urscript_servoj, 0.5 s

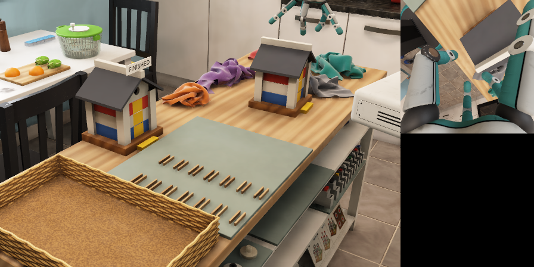R joints 17 20 101 1 59 53, 563 -151 307, 1 1 -100, 32 -95 -1, 65, tips 0 -41 146, 112 -36 130, 24 33 146, -24 33 147, -113 -36 129. Torso joints 807. Base. Camera -343 1144 696, 66 -60 -45, -67 -74 1
servoj([0.3022, 0.3418, 1.7677, 0.0219, 1.0233, 0.9313])
rq_move(150)
set_thumb([0.000, -0.041, 0.146])
set_index([0.112, -0.036, 0.130])
set_middle([0.024, 0.033, 0.146])
set_ring([-0.024, 0.033, 0.147])
set_little([-0.113, -0.036, 0.129])
set_torso([0.807])
set_base([0.000, 0.000, 0.0000])

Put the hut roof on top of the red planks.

servoj([0.3037, 0.1054, 2.0087, 0.0217, 1.0280, 0.9305])
rq_move(110)
set_thumb([0.000, -0.052, 0.146])
set_index([0.113, -0.037, 0.129])
set_middle([0.031, 0.043, 0.146])
set_ring([-0.031, 0.043, 0.147])
set_little([-0.113, -0.037, 0.129])
set_base([0.000, 0.000, -0.0001])
